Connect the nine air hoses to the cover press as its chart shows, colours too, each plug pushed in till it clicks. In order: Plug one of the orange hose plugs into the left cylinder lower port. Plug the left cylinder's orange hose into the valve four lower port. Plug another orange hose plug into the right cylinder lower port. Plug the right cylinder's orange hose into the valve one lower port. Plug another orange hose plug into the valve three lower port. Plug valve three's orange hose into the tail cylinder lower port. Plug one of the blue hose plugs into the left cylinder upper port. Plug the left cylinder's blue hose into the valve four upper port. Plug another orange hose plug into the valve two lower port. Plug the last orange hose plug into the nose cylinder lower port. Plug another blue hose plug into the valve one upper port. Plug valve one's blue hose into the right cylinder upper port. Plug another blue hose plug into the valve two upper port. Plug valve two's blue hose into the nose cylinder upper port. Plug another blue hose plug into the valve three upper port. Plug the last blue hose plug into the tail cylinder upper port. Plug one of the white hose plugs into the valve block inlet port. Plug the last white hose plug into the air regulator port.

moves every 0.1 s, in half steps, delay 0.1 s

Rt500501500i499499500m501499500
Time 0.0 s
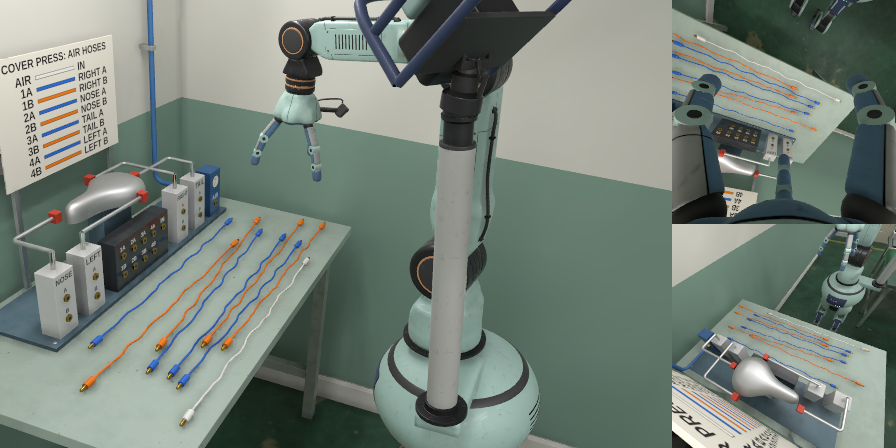C527 R491628560500600500460500408142t500418647i571541647m429541647e566562515

Rt500506500i492495501m508495501
Rt500525506i476486506m524486506
Rt500528505i470483505m530483505
Rt500527504i471483503m529483503
Rt500517500i472484500m528484500
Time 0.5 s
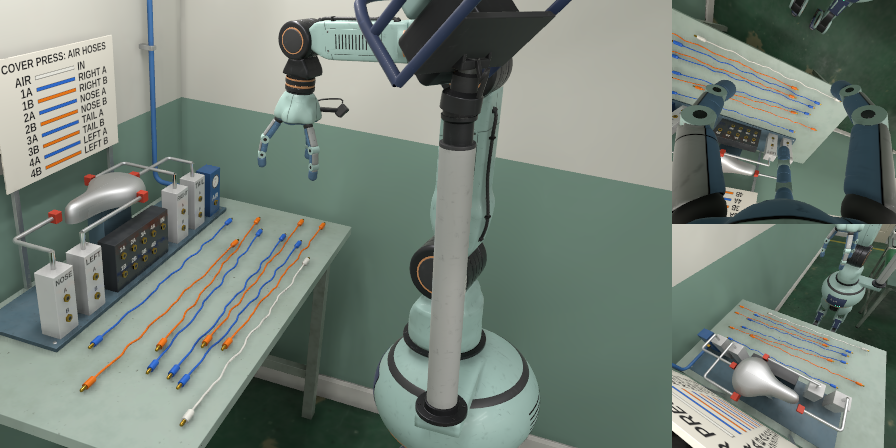C527 R491628560500600500460500408106t500438651i552530651m448530651e566562515

Rt500513498i476486498m524486498
Rt500511497i478487497m522487497
Rt500511495i478488495m522488495
hold
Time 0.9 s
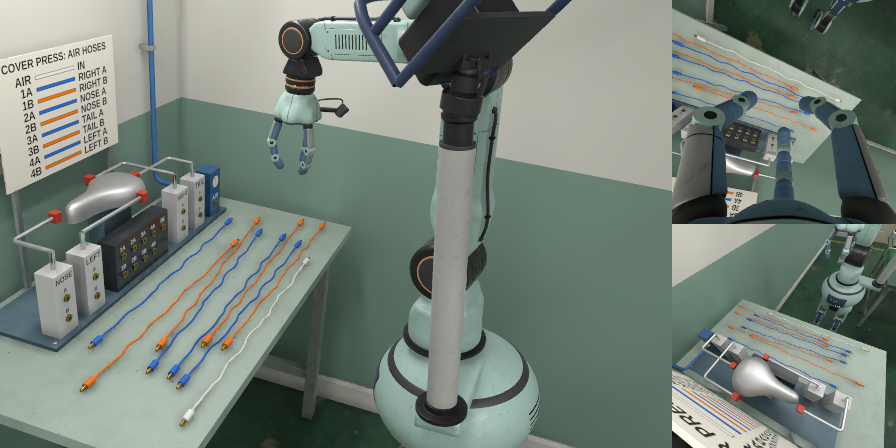C527 R491628560500600500460500408046t500458650i522512651m478512651e566562515

hold
hold
Ri499499499m501499499 B502497501
B506491503
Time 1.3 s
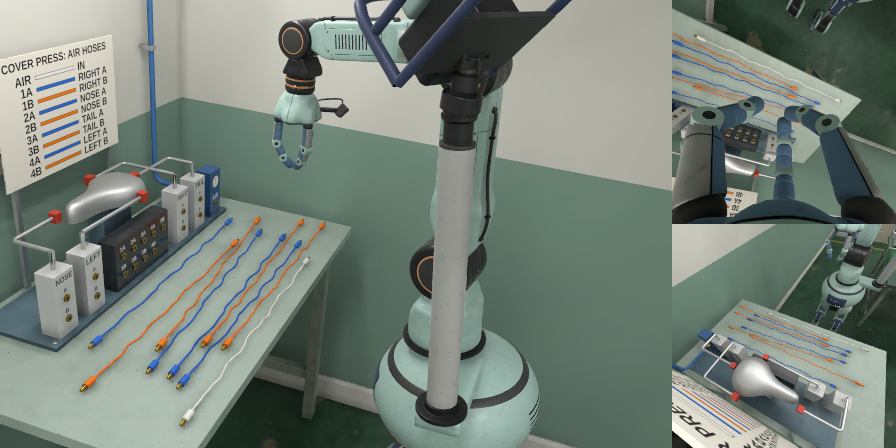C527 R491628560500600500460500408018t500466647i507505647m493505647e566562515

B510486504
B514481506
B518476508
B520472509
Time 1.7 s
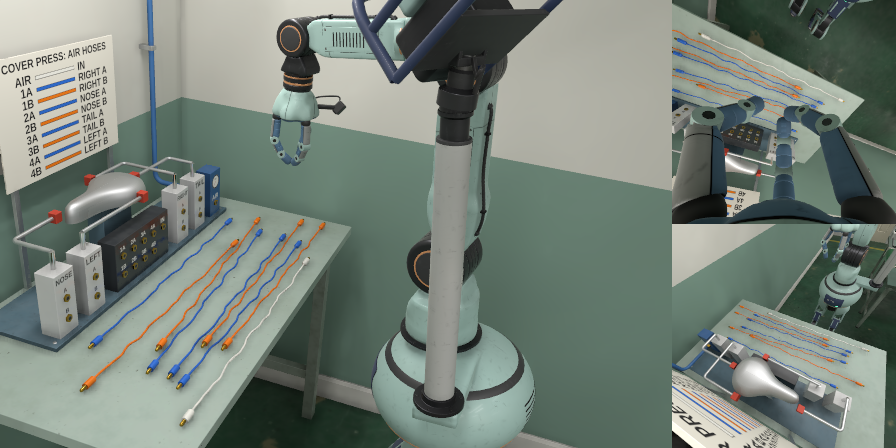C527 R490628566500600500461500408018t500466646i507504647m493504647e565562522

B522469509
B524466510
B526465511
B526465512
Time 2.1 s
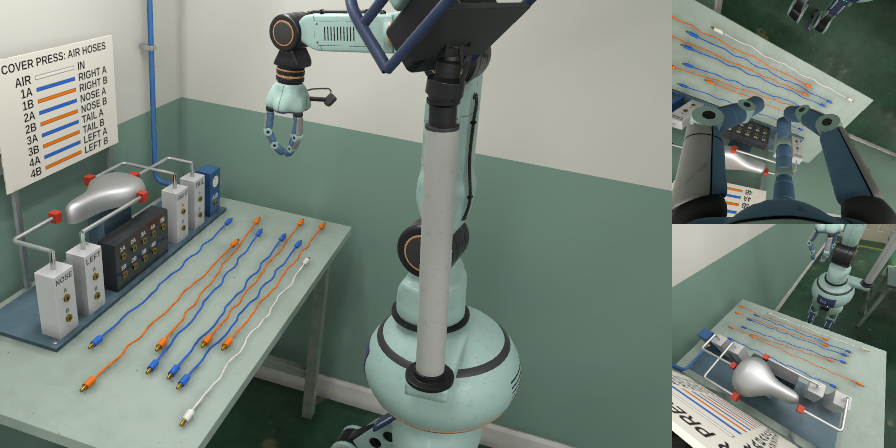C527 R485628580500600500464500407018t500466646i507504647m493504647e561562538

B525465511
B524466511
B523468510
B521471509
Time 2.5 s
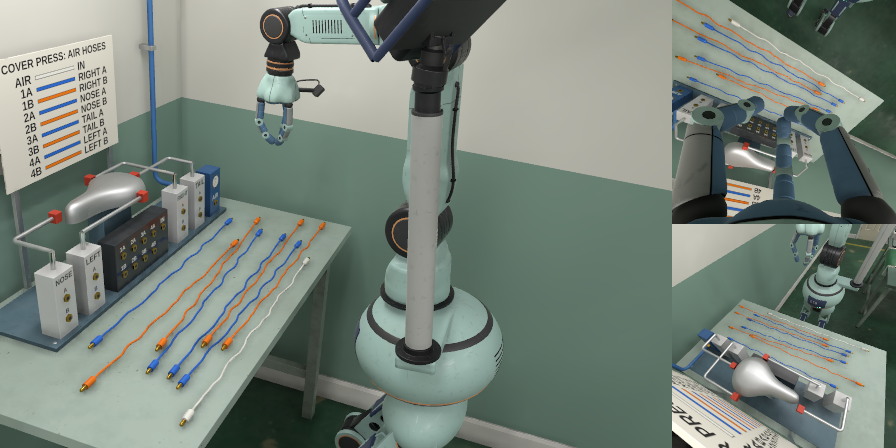C527 R478628596500600500467500405018t500466646i507504647m493504647e556562557

B518475508
B515480507
B511485505
B507489503
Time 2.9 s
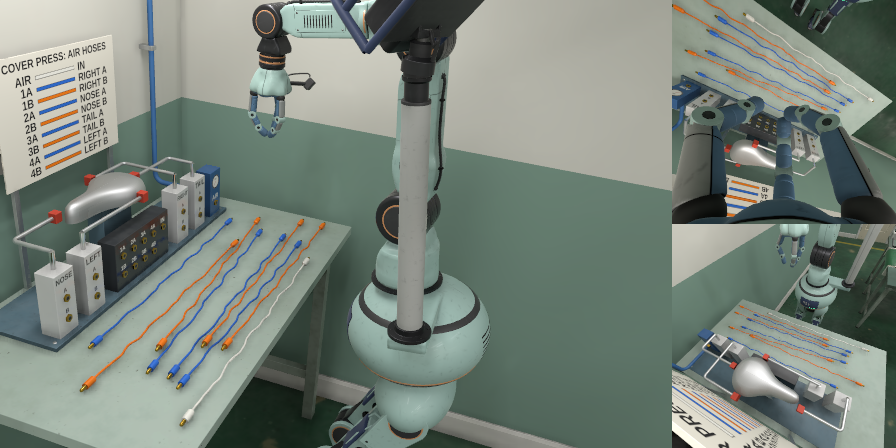C527 R473628608500600500470500405018t500466646i507504647m493504647e552562570

B503495501
hold
hold
hold
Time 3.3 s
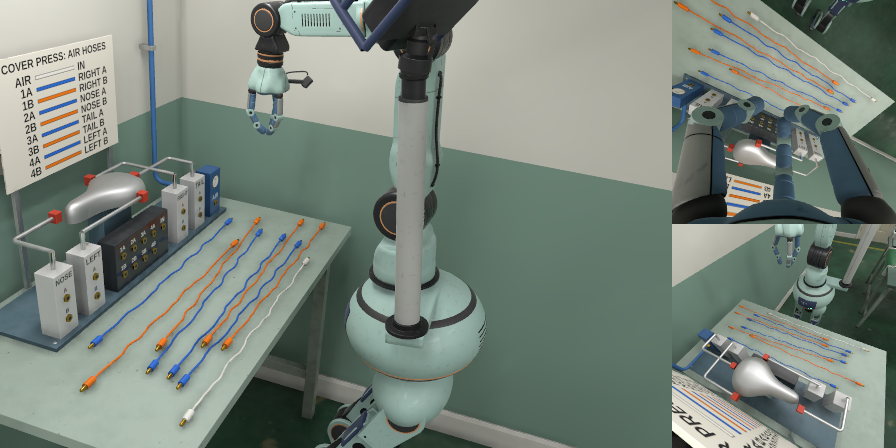C527 R472628610500600500470500405018t500466646i507504647m493504647e551562573

hold
hold
R500504500
R500514498e500514500
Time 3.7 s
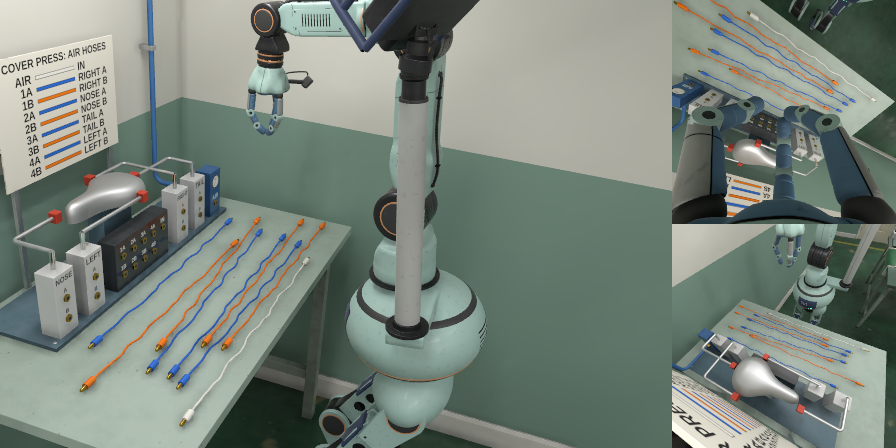C527 R472628610500600500470500405018t500466646i507504647m493504647e551562573

R502526500e500528500
R504536499e500542500
R502538498500500500500e500544500
R498550500e498546500
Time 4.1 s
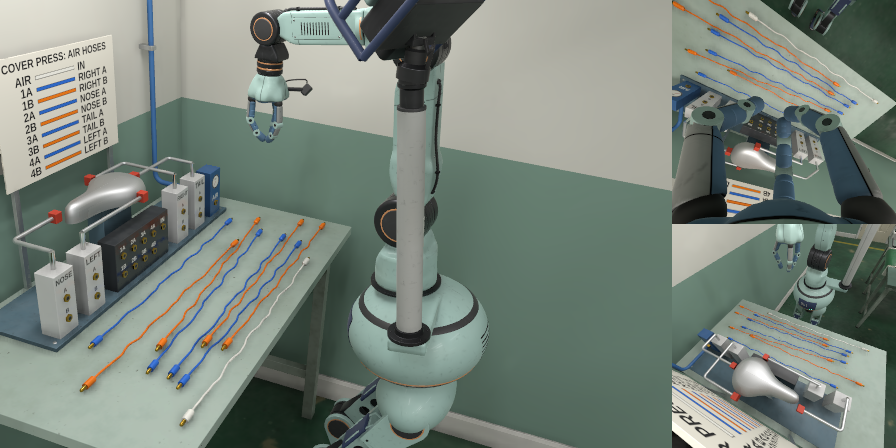C527 R472634610500600500470500405018t500466646i507504647m493504647e551567573

R498546502e500544500
R500542502e500542500
R500540500e500540500
R498538500e500540500
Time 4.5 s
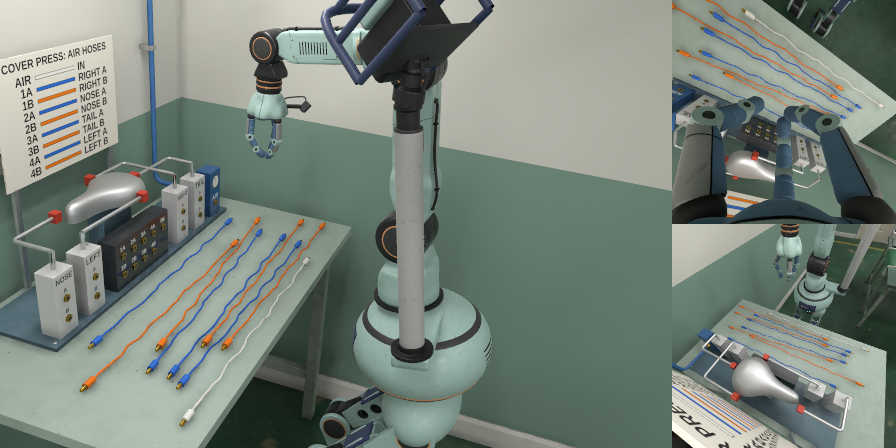C527 R472644610500600500470500405018t500466646i507504647m493504647e551577573

R498538500e500540500
R500540500e500540500
R500542500e500538500
R500540500e500538500
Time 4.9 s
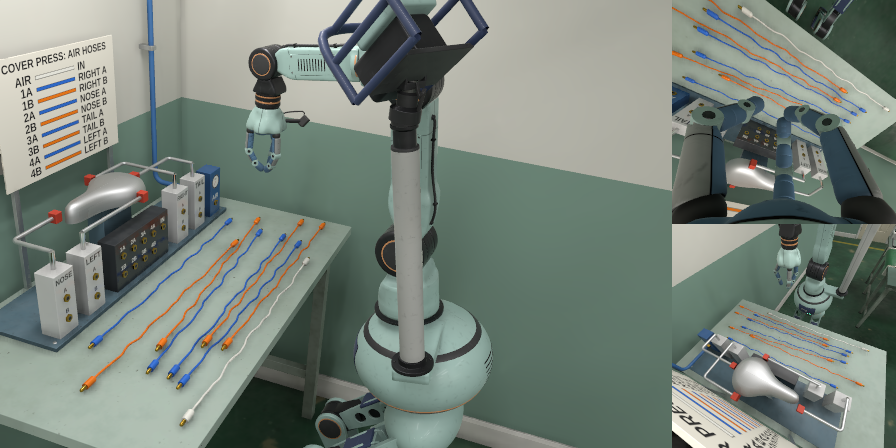C527 R472653610500600500470500405018t500466646i507504647m493504647e550585573

R500540500e500538500
R500536500e500538500
R498538500e498540500
R498542500e498540500
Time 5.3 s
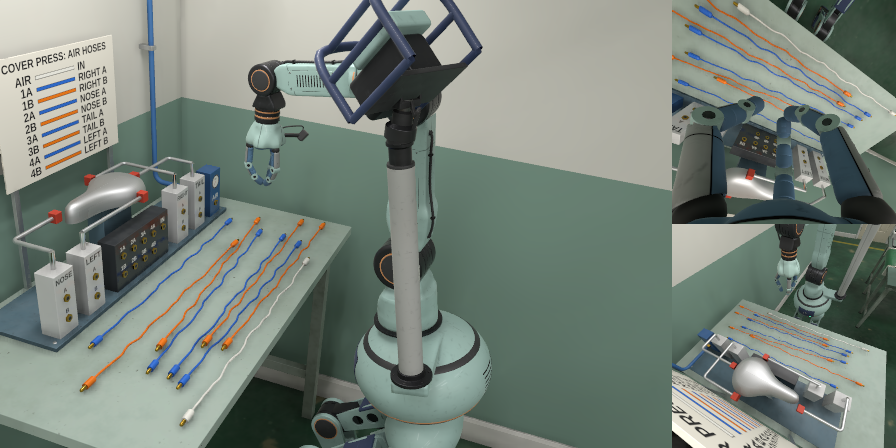C527 R472662610500600500470500405018t500466646i507504647m493504647e550594573

R500542500e498540498
R500542502e498542498
R500540500e498542498
R500538500e500542498
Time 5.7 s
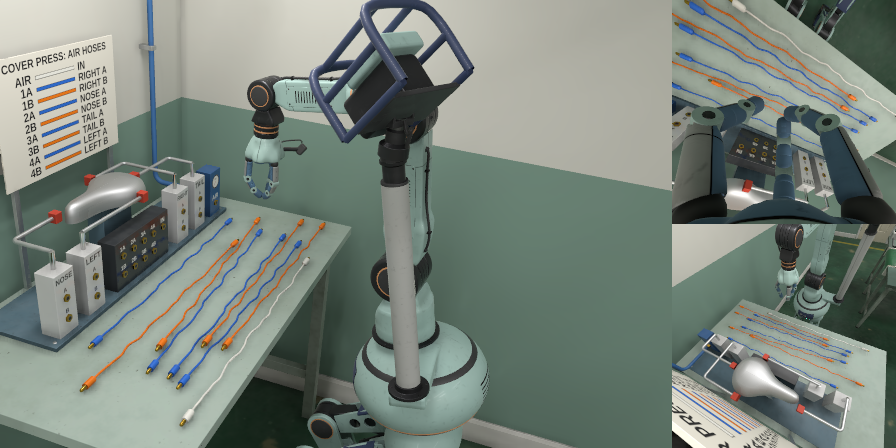C527 R471671610500600500470500405018t500466646i507504647m493504647e550603573

R500534500e501542496
R500526500e501544496
R500514500e503530496
R502504498
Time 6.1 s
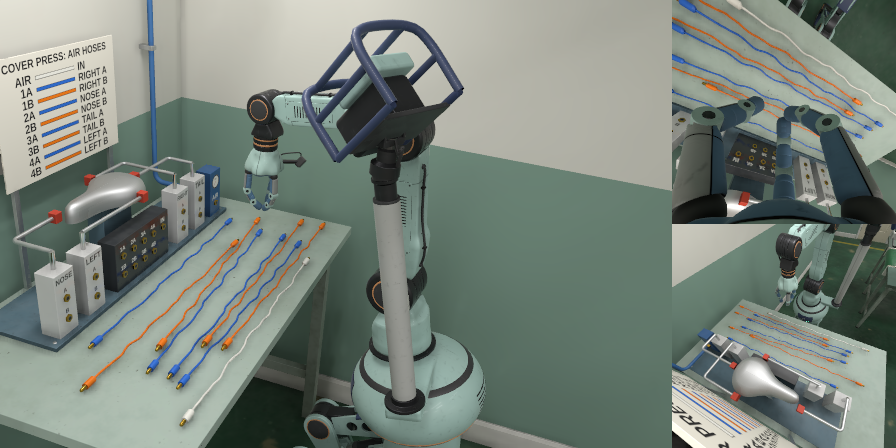C527 R472678610500600500470500405018t500466646i507504647m493504647e550612572

hold
R500504500500500500500
hold
hold
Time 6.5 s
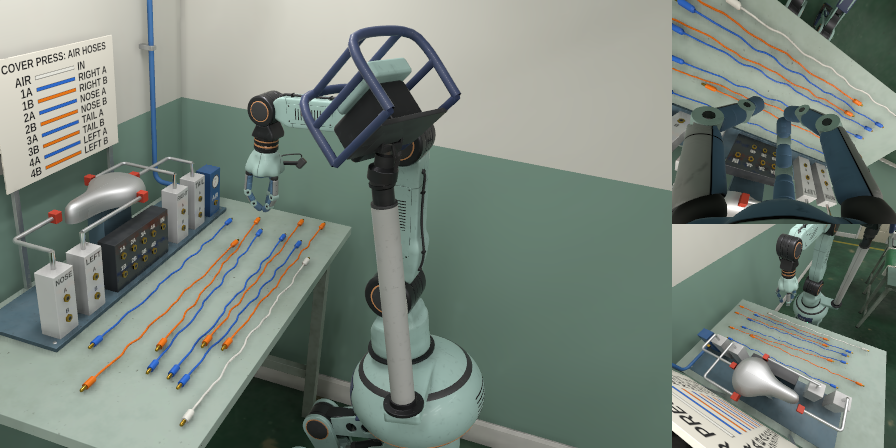C527 R472679610500600500470500405018t500466646i507504647m493504647e550614572

R490500486500494502500
R481500470502488502500
R469502454503482505500
R459506441501476506500
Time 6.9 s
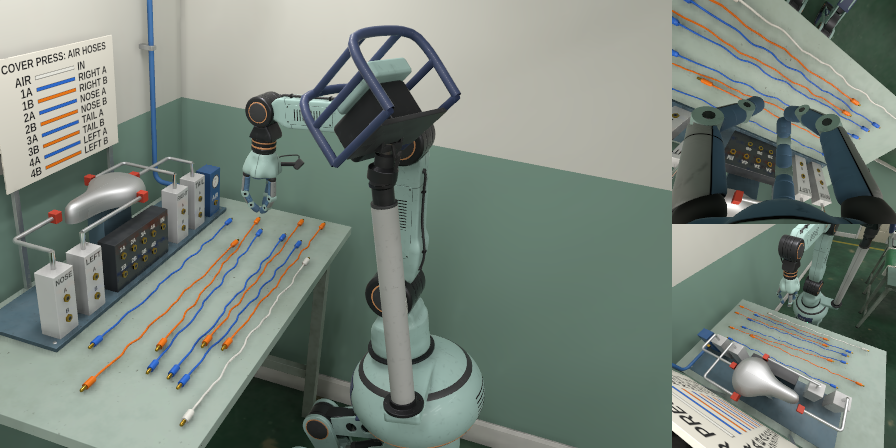C527 R470679607499600500475500403018t500466646i507504647m492504647e551614573

R449508425501470508500
R443510416501466508500
R441512413501464508500
R441516415500464510500
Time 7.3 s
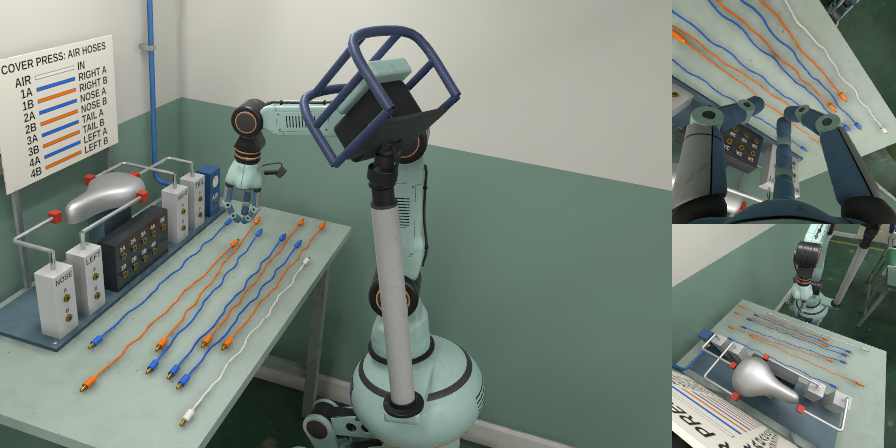C527 R459680591494600501496501400018t500466646i508504647m492504647e549614576

R441518413498464510500
R441520413498464510500
R441522415498464510500
R441524415496464510500
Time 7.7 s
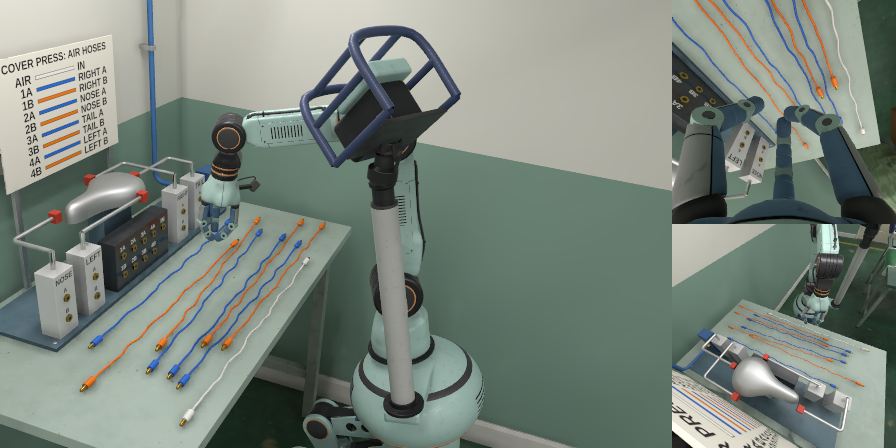C527 R447684572487599499523502403018t500466646i508504647m492504647e541615579

R441528415496466510500
R443532418496466510500
R443534418494464509500
R442536420494464509500
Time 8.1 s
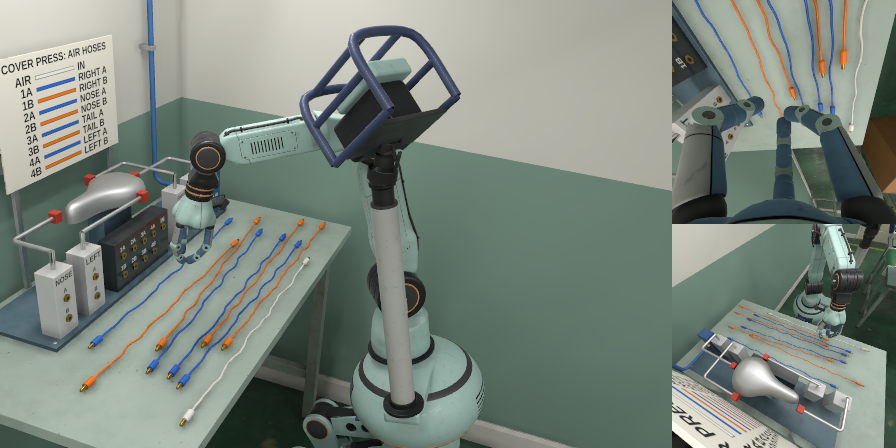C527 R434690553482598494548503412018t500466646i508504647m492504647e530618576

R444540420494464509500
R444542420492464509500
R444546422492464509500
R444550424493464507500
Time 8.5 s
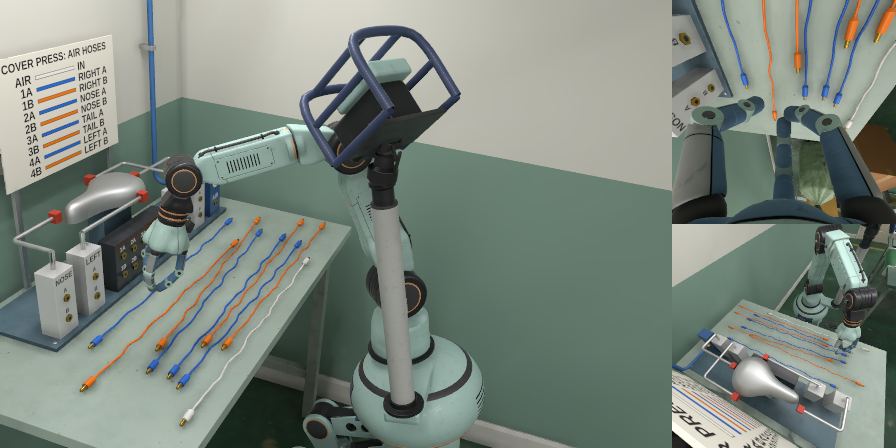C527 R422698534479597485570503428018t500466646i508504647m492504647e517623571

R445554426493464507500
R447558428493464507500
R449564431493464507500
R450568435491464507500
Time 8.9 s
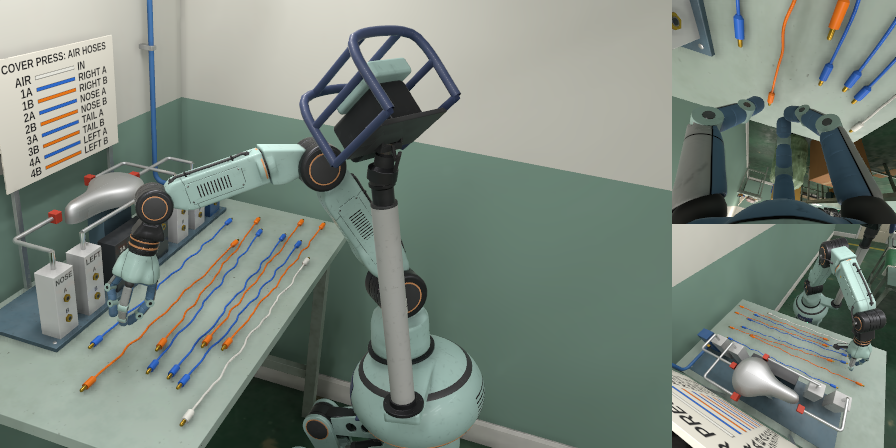C527 R411709517481595475586504450018t500466646i508504647m492504647e502632564

R460562449491472505500
R470550463495482503500
R480536474497490504500
R488522486
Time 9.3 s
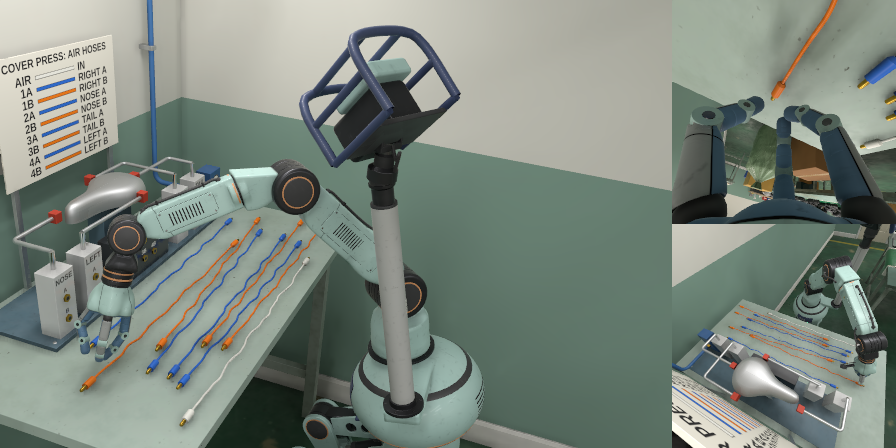C527 R402722505484593467595505469018t500466646i508504647m492504647e491643558

R495510495
hold
hold
hold
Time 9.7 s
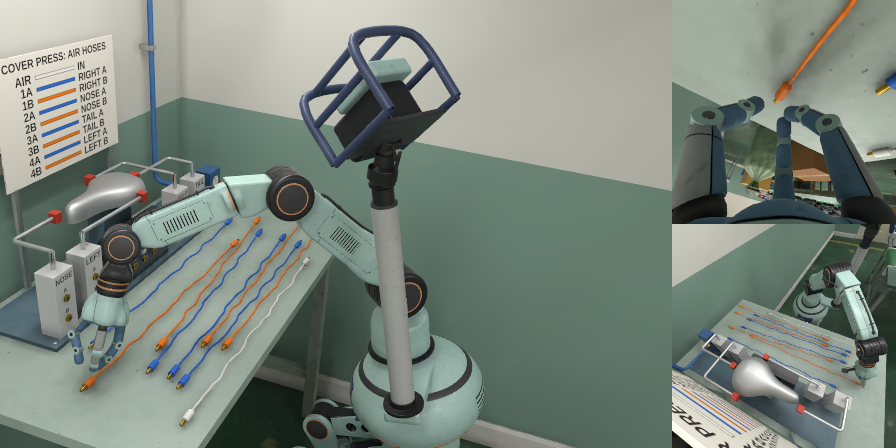C527 R401725503484593466595506470018t500466646i508504647m492504647e489645556

hold
R502516500
R506534499
R505544497
R502546498498502498500
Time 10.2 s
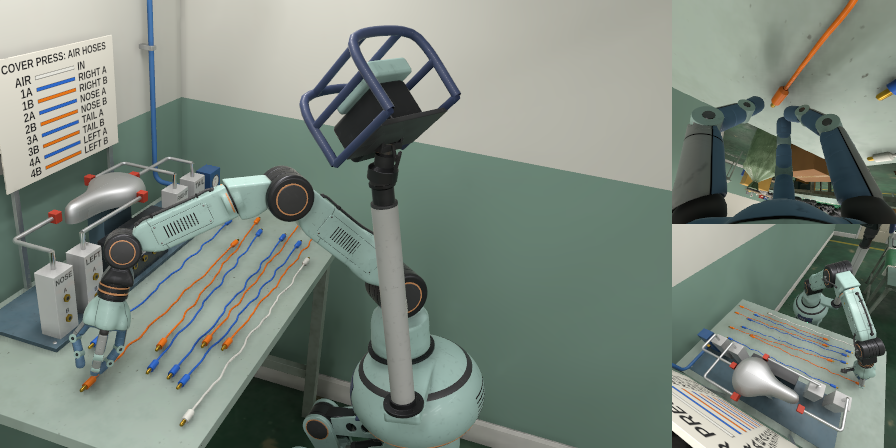C527 R401728502484593466595506470018t500466646i508504647m492504647e489645556

R502538500
R502526500500500500500
hold
R498510498i505503504
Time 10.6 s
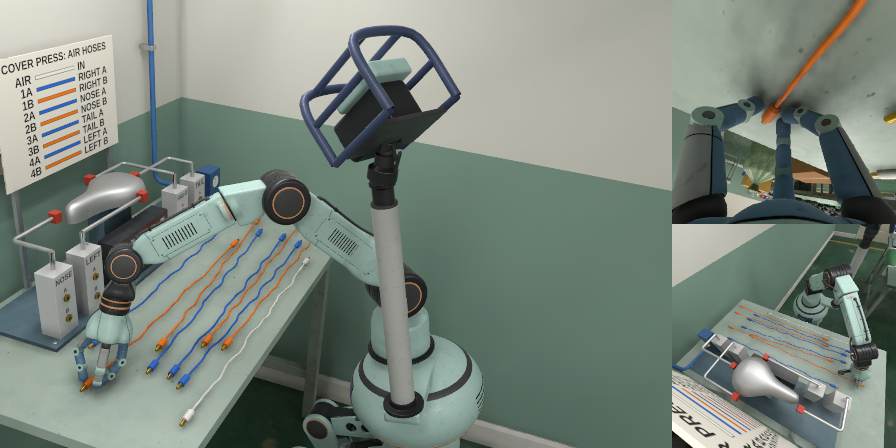C527 R402736503484592465595505469017t500466646i504503644m491504647e487647556

Rt500501500i507504506
Rt500502501i509505507
Ri511506507
Rt500502500i516508508
Ri520510508
Rt500500498i524511508
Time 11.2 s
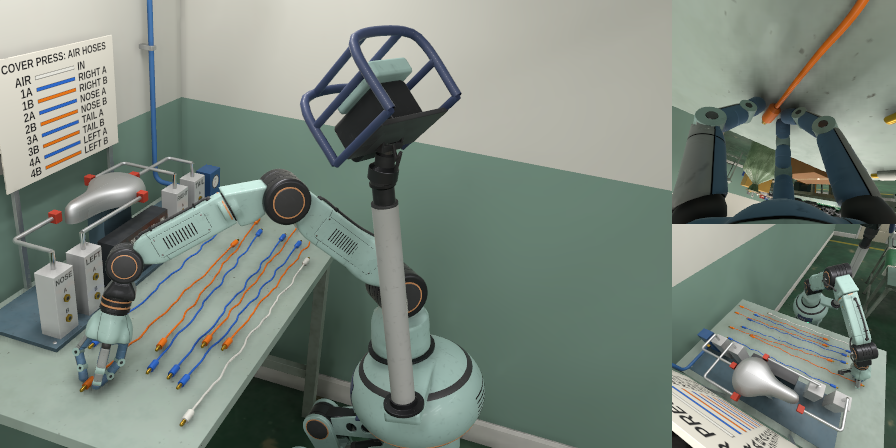C527 R402735502484592465595505469015t500468647i504502646m490504647e487647556

Rt500505500i503501502m506498499
Ri499499501
Rt500503501
R500510498t500505500
Rt500505500
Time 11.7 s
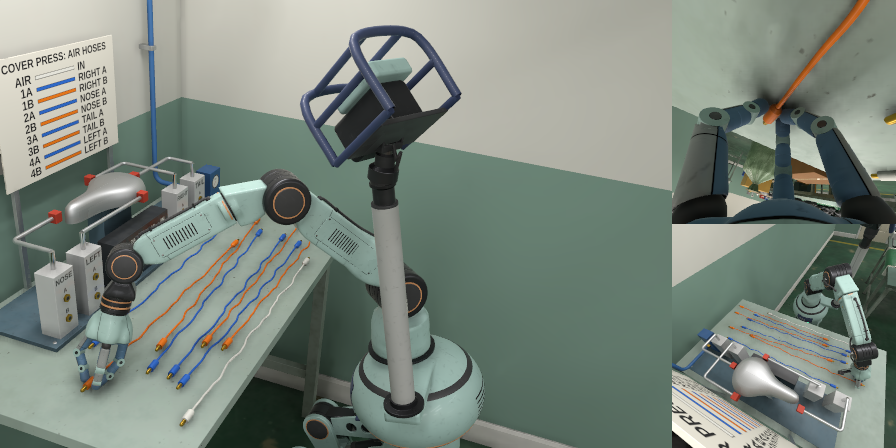C527 R402735502484592465595505469012t500471647i503501646m491503648e487647556

Rt500506500
Rt500506498i495497497m511496494
Rt500516493i483490487m524488484
Rt500525487i473484475m534483471
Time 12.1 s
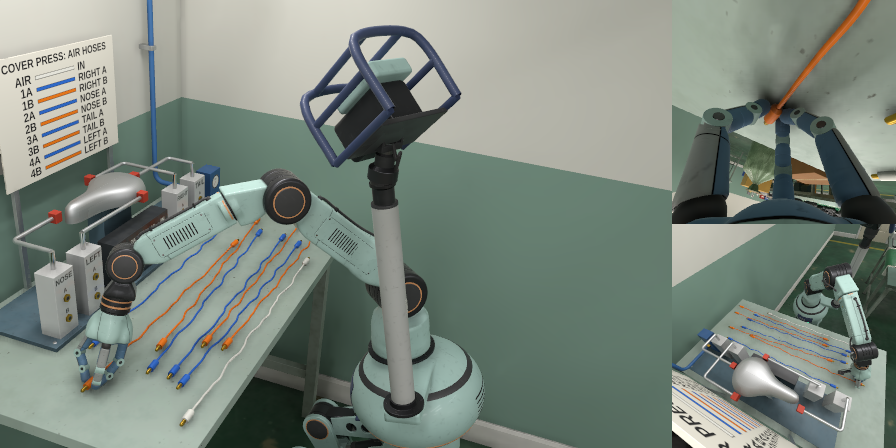C527 R402735503483592465595506469009t500474647i502501646m491503648e487647556

Rt500527486i470483471m536482468
hold
hold
R500496498
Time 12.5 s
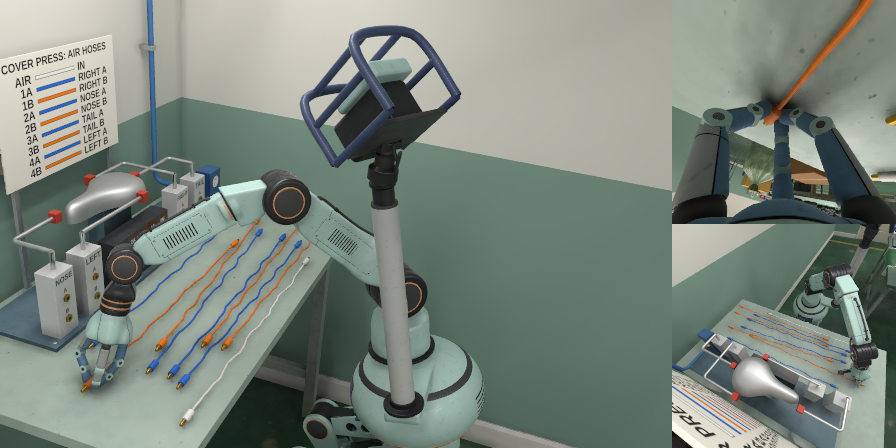C527 R402736502483592465595506469006t500476645i502500645m492501647e487647556

R500482500500502498500
R500468502500510500500t500523488i473485475m533485472
R501462506500520498500t500517493i478488483m527488480
R500458512500528498500
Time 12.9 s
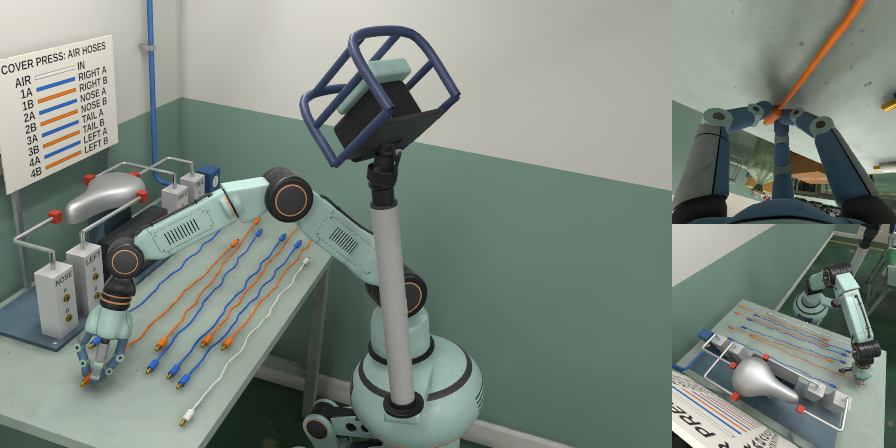C527 R402731503482592466593505464006t500476645i502500645m492501647e488646556

R499454520500532498500t500517492
R500454526500534500500t500518492i478488482
R501458533500536498500
R500462536500536498500t500519491i477487480m529487478
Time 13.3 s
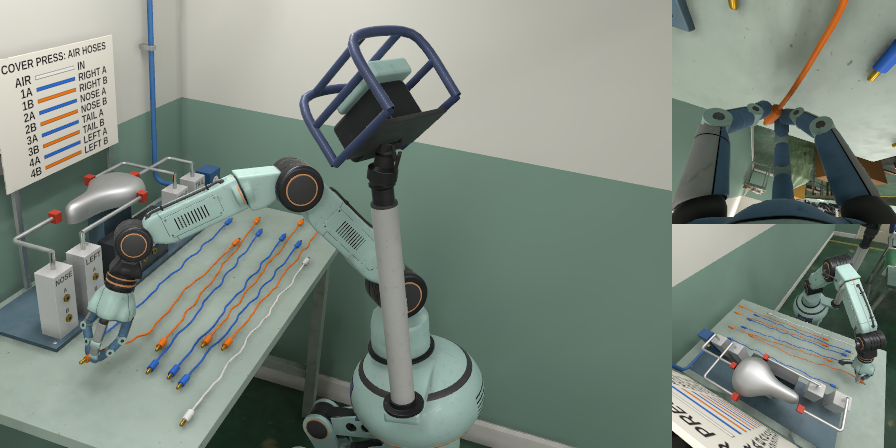C527 R401721508475593471582504443007t500476646i502500645m492501647e493640558

R497468540500536498500t500522489i474486477m532485474
R497472544500536500500t500521490i475486478m531486475
R497474546500536500500t500518492i478488482m528488479
R498478548500534498500
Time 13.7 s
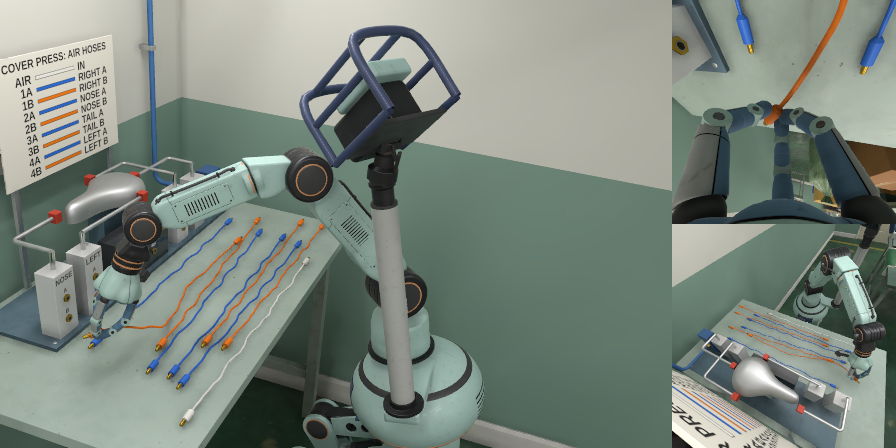C527 R401714517469593479563503422006t500476646i502500645m492501647e498635561

R498484548500534498500
R496488552500536500500
R496492552500536500500
R494496550498534498500
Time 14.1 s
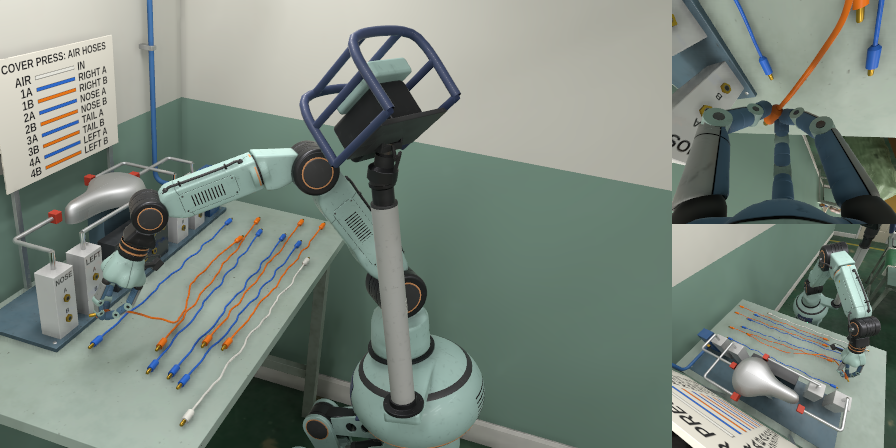C527 R400711528465593487540502408007t500476646i502501645m492501647e501633565

R494500550498534498500
R494504552500536500500
R492508551500536500500
R490514549500536500500
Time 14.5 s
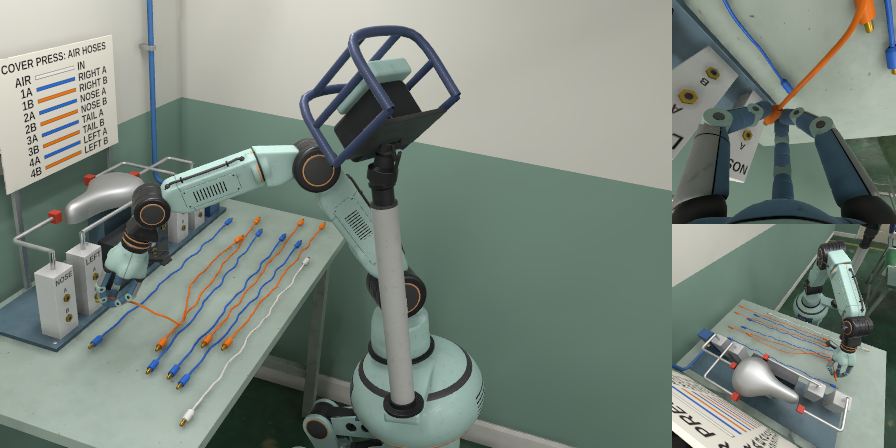C527 R398711540464593496514501401007t500476646i502501645m492501647e502632567

R490520547500536500500
R491524545500534500500
R489528541500534500500
R486532534500534500500
